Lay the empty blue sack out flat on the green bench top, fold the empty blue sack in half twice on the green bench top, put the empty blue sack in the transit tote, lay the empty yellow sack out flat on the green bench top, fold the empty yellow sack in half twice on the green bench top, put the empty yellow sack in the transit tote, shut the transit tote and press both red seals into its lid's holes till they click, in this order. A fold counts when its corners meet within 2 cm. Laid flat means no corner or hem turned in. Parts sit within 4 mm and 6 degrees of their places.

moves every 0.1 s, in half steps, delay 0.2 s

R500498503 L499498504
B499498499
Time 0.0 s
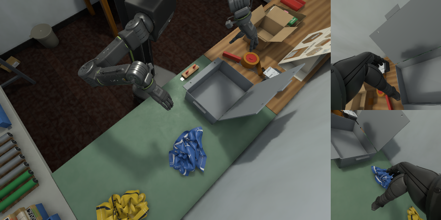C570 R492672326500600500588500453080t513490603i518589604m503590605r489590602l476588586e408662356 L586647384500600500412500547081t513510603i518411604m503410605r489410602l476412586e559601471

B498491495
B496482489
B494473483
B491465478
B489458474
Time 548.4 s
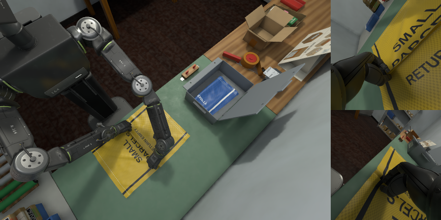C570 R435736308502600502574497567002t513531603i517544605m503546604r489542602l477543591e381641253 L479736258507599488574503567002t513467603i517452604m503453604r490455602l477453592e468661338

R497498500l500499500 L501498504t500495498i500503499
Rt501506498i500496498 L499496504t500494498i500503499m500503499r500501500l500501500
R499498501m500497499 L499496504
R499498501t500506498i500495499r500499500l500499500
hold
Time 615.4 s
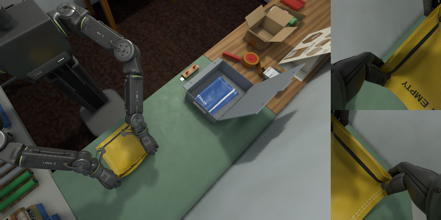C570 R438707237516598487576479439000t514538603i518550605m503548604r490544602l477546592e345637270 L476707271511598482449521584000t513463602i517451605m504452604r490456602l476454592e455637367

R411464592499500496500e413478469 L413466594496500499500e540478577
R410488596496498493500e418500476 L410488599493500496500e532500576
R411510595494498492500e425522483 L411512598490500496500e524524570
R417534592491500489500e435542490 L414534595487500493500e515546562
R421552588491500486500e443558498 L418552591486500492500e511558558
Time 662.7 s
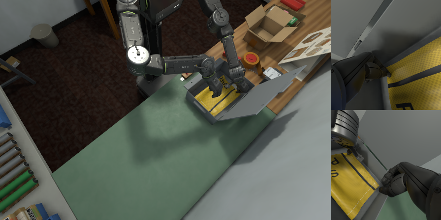C570 R561691346500600500578500438014t513526605i518553605m504553605r489553602l477554592e468633353 L615732366504598518417493555000t507454602i515465603m505461559r492466552l483466547e567658437

Lr500500498l500500498
Lm500500498r500500498
Li503516491r500499498l500499498
hold
L496488507t509481491m500500498
L494480509r499499499l500499499
L495474511
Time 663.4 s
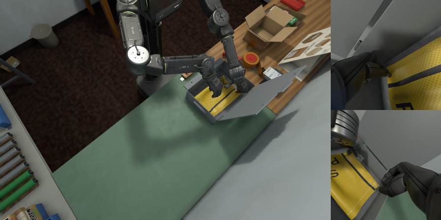C570 R561691346500600500578500438014t513526605i518553605m504553605r489553602l477554592e468633353 L615732366504598518417493555000t507455602i516465603m505459558r492466548l482466543e567658437

L493474513
L495480511r500499499
hold
Lt506509503i499493503m501503500r500500502l500501502
Lm501504502r500501505l501502504
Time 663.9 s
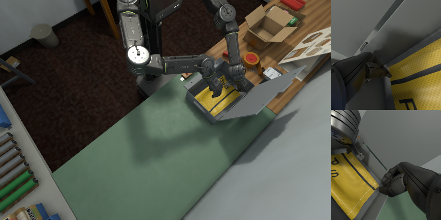C570 R561691347500600500578500438014t513526605i518553605m504553605r489553602l477554592e468633353 L614728367504598518417493555000t507454602i516465603m505458558r491465547l482465543e576655442

Lt506508502m500504502r500501506l501502505
Lm500503502r500501505l501501505
Lt506500500i499499500m500501499r500500501l500500501
Lt506501501i500498501m500501499
Lt505499500i500498501m500500499l500500499
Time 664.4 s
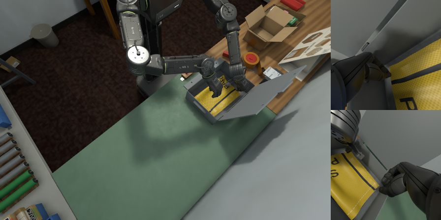C570 R561691346500600500578500438014t513526605i518553605m504553605r489553602l477554592e468633353 L614728367504598518417493555000t507459603i515463603m505462560r492466552l482467547e577655442

L499498504500504500500t506500500
L497498503503512497500t505506501i500492502m500500501r500500501l500500501
L497498503506520494500t504516502i499481504m500500502r500500502
L497498503507526493500t503520502i499477503m500500503l500501502
L497498503508528491500t503519502i499480503r500500502l500501502
L497500503508530491500t502510500i498487499l500500501
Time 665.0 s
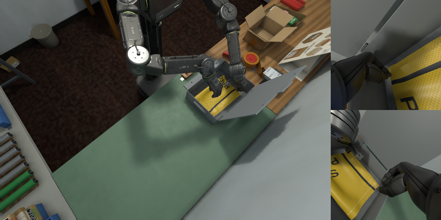C570 R561691347500600500578500438014t513526605i518553605m504553605r489553602l477554592e468633353 L614728367506598519419493559000t507462602i516462604m505463560r492466553l482467548e577655442

L496500501510530493500i499496498l500500501
L497500503510530493500i499499499
L496500501510530493500t501501500
L497500503508530494500
L497502503507530493500t501500501i499501500
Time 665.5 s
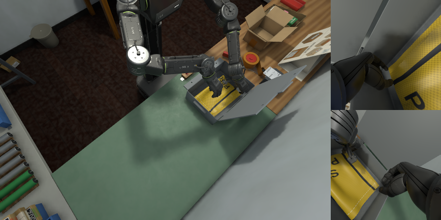C570 R561691347500600500578500438014t513526605i518553605m504553605r489553602l477554592e468633353 L614728367515596523432493573015t511480604i514441606m505463562r492466555l482467550e579655444

L499508501506524494500
L499516501504518496500
L499524501
L500524503
L499518501
